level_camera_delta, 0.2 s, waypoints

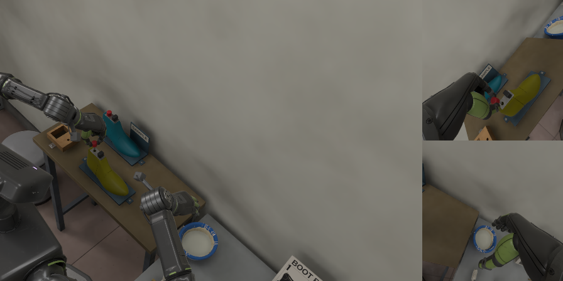R 106 1230 687, -1 100 0, 77 1 64, 86, tips 15 -4 124, 21 97 126, 3 97 126, -12 98 122, -28 98 106. L -176 1257 947, 0 100 -1, -88 0 -48, 5, tips 15 -32 124, 16 -59 126, 7 -45 63, -10 -43 56, -22 -42 51. Camera 1419, 14 77 62, 98 -17 0

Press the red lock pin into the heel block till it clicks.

R499499500500499500501t500500500i500500500m500500500r500500500l500500500 L500502500500500500495t501485496i502515494m500500501r500500500l500500500
